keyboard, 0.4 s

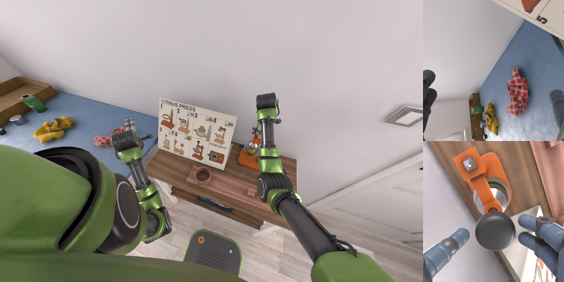R 271 595 546, -2 100 -1, -65 -2 -76, 56, tips 0 -37 145, 12 36 146, -12 36 147. L -407 571 504, -39 34 86, 14 94 -31, 126, tips 0 75 145, 12 -74 147, -12 -74 147. Base. Camera 911, 0 79 61, 100 0 0

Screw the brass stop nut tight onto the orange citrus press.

R> d17 r20 s46 q1
